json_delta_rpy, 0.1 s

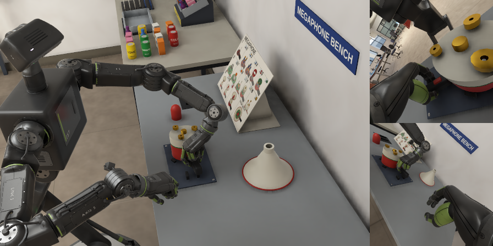R 448 -224 202, 14 15 -98, 70 68 21, 19, tips 15 30 124, 24 64 125, 6 64 125, -10 40 66, -21 39 59. L 498 109 55, 3 -12 -99, 91 41 -3, 23, tips 15 -27 124, 24 -65 125, 7 -65 125, -9 -41 57, -21 -40 53. Base. Camera 683 -1133 1163, -13 80 -59, 99 10 -8

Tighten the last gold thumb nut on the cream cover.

{"left": {"position": {"x": -1.4, "y": 0.1, "z": 0.6}, "rotation": {"roll": -0.1, "pitch": -0.1, "yaw": -0.8}, "grip": 0.09}}
